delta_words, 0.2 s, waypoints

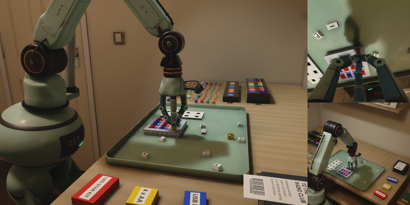R 57 294 818, 1 100 -1, -90 0 -44, 3, tips 0 -8 146, 8 6 147, -10 6 147. Base. Camera 352, -1 27 96, 100 4 0

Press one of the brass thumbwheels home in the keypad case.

R left 1 down 5 away 1 tipaway 0 close 3t500508496i488491493m511493493 B500500500
